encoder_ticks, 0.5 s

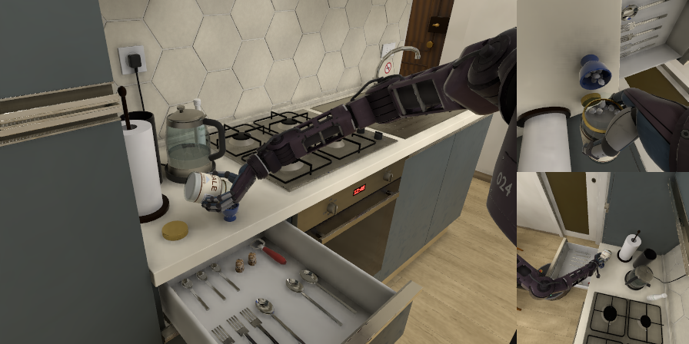R joints 29 66 -55 78 -29 16 -34, 559 -378 981, 100 -3 -6, -2 70 -71, 63, tips 15 3 104, 18 77 105, 3 79 105, -11 77 102, -23 70 91. Torso joints 808. Camera 380 349 1422, 7 -88 -47, -100 -8 0
2376,2799,1421,2930,1718,2236,1657,63,15,3,104,18,77,105,3,79,105,-11,77,102,-23,70,91,808

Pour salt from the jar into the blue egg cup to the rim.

2477,2829,1298,2956,1658,2215,1767,48,14,27,102,17,63,105,3,69,104,-10,73,102,-23,70,91,808
